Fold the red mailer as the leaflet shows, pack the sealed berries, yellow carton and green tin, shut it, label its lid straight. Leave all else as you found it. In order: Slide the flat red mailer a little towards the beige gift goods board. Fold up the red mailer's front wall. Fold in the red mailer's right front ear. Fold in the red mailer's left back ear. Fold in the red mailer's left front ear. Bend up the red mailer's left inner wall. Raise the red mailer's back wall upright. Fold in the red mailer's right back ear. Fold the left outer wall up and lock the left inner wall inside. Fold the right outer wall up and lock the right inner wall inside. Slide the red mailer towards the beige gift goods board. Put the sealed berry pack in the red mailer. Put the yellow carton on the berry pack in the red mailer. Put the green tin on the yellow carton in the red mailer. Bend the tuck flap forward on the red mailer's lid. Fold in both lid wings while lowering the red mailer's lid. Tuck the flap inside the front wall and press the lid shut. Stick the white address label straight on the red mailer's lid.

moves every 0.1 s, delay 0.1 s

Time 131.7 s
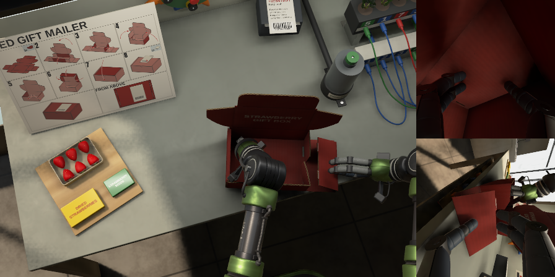C572 R579828335408537515463407502036t500475644i512528646m488527646e609785243 L531835345526595517435504576067t500542645i512458646m488458647e508782239

R482479500503507494500t500491501i500502500
R482480500503508490500t500494501
R486486500503506491500
hold
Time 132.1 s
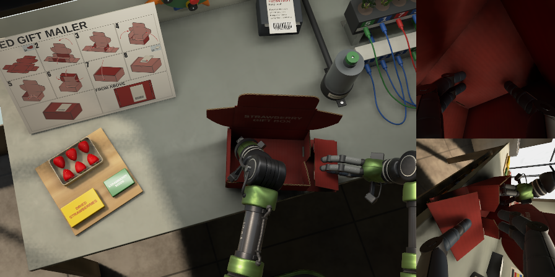C572 R574823335412542521458409502047t500465646i512530647m488530647e609784238 L531835345526595517435504576067t500542645i512458646m488458647e508782239

R497498500t500501500
hold
Rt500502500
Rt500502500
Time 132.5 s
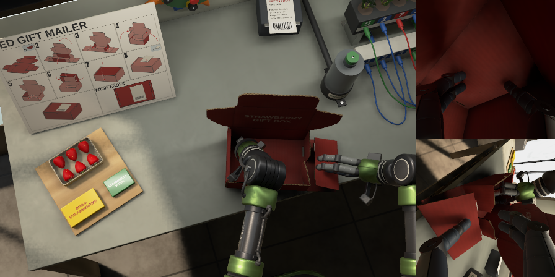C572 R573821335415546525453412502048t500465646i512530647m488530647e610784236 L531835345526595517435504576067t500542645i512458646m488458647e508782239

R500503502498499499500t500501499i500499500m500499500
R502506503496497496500t500508498i500494499m500494499
R504510504494496493500t500514496i500489497m500488497
R506512505493495491500t500522493i500482495m500482495
